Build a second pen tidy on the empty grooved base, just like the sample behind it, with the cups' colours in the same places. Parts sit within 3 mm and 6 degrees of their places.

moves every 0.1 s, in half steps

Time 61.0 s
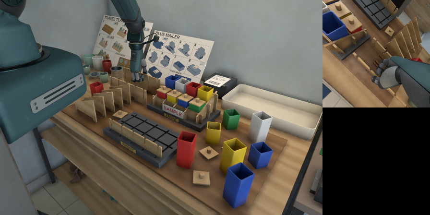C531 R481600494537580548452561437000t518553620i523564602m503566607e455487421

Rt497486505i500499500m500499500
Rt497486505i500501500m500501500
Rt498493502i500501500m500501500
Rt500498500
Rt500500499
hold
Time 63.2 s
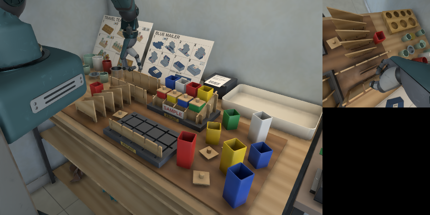C531 R474589487558580484423560522012t515538624i523565602m503567607e452481420

R485496491500568500500
R485496491500568500500
R485498491500568500500
R485498491500568500500
R483498492500568500500
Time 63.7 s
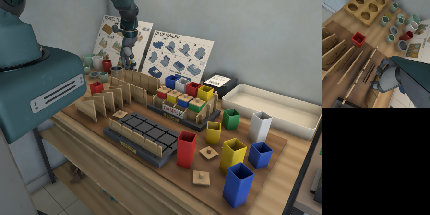C531 R469588484535580451454560565012t515538624i523565602m503567607e451480420

R483498492500568500500
R483500492500568500500
R484500494500568500500
R484500494500568500500
R483502492500568500500
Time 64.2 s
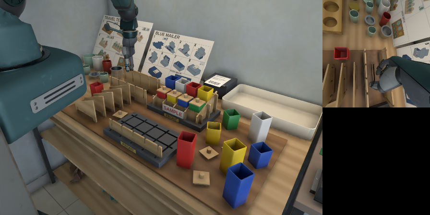C531 R463588481500580440501560580012t515538624i523565602m503567607e451478420

R482504490500568500500
R483506492500568500500
R483508492500568500500
R481512493500564500500
R485524495500548500500
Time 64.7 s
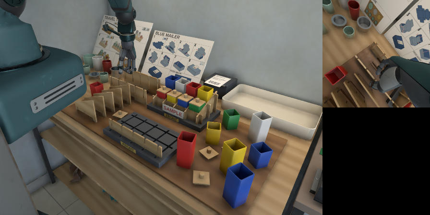C531 R457591480466580450545560566012t515538624i523565602m503567607e451474419

R492532498500530500500
R496524498500516500500
hold
hold
hold
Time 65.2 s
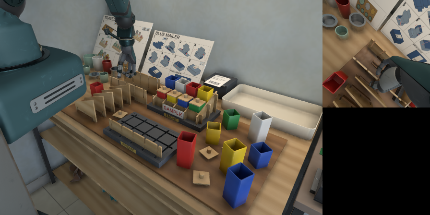C531 R456595480461580454552560561012t515538624i523565602m503567607e451476419

hold
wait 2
R502518499
R503536501
R503542501
R500538500
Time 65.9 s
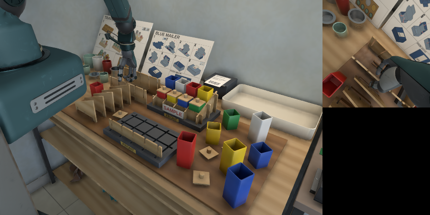C531 R456600480461580454552560561012t515538624i523565602m503567607e451481420

R497530495
R494522494
R497512495
R499504498
hold
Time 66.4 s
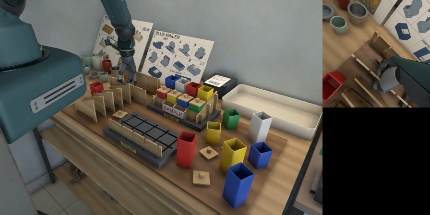C531 R455605479461580454552560561012t515538624i523565602m503567607e451484421

hold
Rt502513495
hold
Rt502513495
Rt502509496
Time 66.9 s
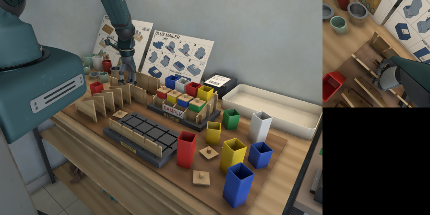C531 R455605479461580454552560561000t517551619i523565602m503567607e451484421

Rt502507497
Rt503510495
Rt503510495
Rt502510494
Rt502510494
Rt502510494
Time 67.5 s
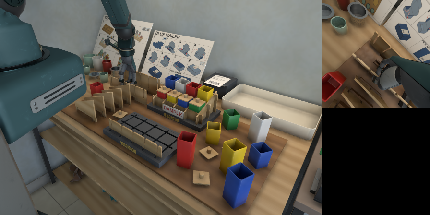C531 R455605479461580454552560561000t518554618i523565602m503568606e451484421

Rt502510495
hold
R500498500
R500490500
R500476500
R500458500
R500446500
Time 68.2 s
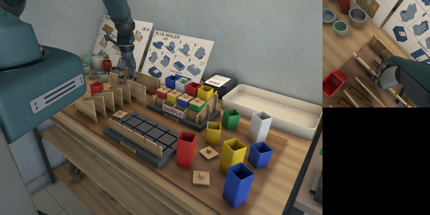C531 R455599479461580454552560561000t518554619i523566602m503568607e451480420

R500444500
R500450500t500502498
R500470500t500503498
Rt500504497
Rt500506496
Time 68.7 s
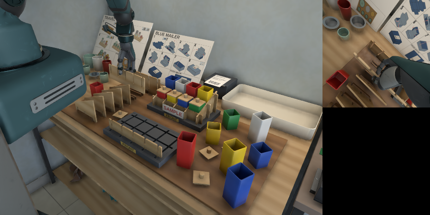C531 R455591479461580454552560561000t518553619i523565602m503568607e450473418

R500500500t500508495
R501496497t501509495
R503476493
R506454487
R514440462500498500500
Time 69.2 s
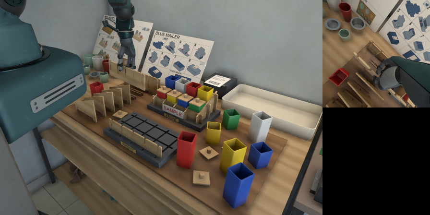C531 R456586478461580454552560561000t518554618i523566601m503568607e450468416

R523438433
R531450408500498500500
R534466394
R536484388500498500500
R538496387500498500500
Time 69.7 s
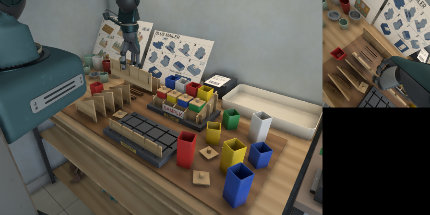C531 R464576451462581455551559563000t518554618i523566601m503568607e454449403

R539506384500498500500
R537512385500496500500
R536520388
R538528389500498500500
R537536392500498500500
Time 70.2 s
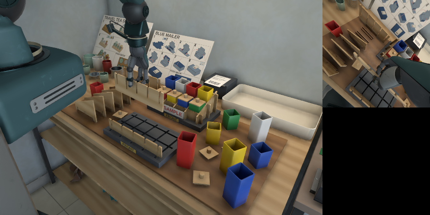C531 R474581421464581455550558564000t518554618i523566601m503568607e462441393

R535544396
R529556409500498500500
R524562427
R514560455
R507550481
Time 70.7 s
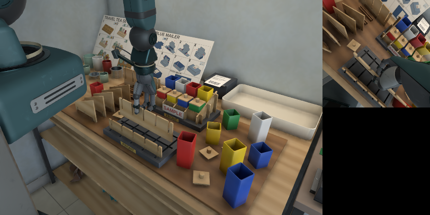C531 R480595403464581454550558564000t518554618i523566601m503568607e475448392

R501530494
hold
R500500500502500499500
hold
hold
hold
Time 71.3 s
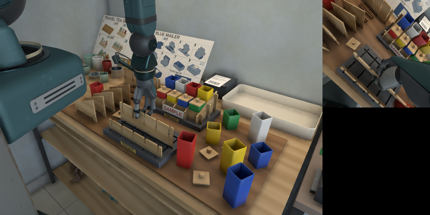C531 R480598403465582454550558565000t518554618i523566601m503568607e477451393

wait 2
R500504500
R502510499500498500500
R501514497
R499514498
R500512500
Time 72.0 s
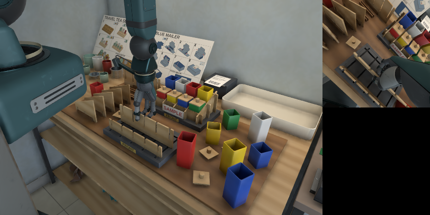C531 R480600402465582454549558565000t518554618i523566601m503568607e478454394

R500512500
R500514500
R498512501
R498508501
hold
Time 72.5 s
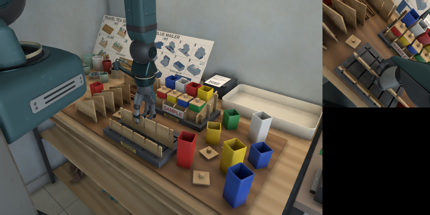C531 R480603402465582454550558565000t518554618i523566601m503567606e479456396

Rt501503499
Rt501504498
Rt501506498
hold
Rt500506498
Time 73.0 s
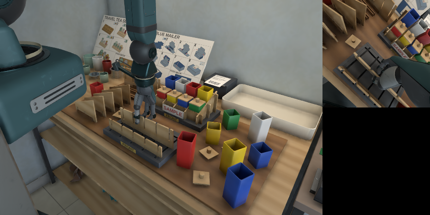C531 R480603403465582454550557565000t518553619i523565601m503567606e479456396

Rt500507497
hold
hold
R499498498
R499496498
hold
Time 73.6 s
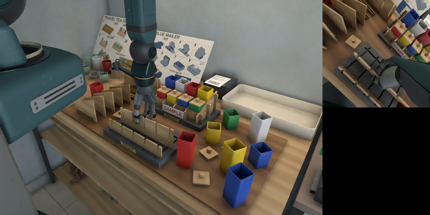C531 R480603403465582454550557565000t518554619i523566602m503568607e479456396

R500498500
hold
hold
hold
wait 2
R497500502
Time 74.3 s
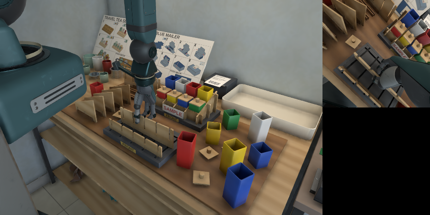C531 R480603403465582454549558565000t518554619i523566602m503568607e479456396

R493500504502500499500
R494504502
R499506498
R502508496
R503508498
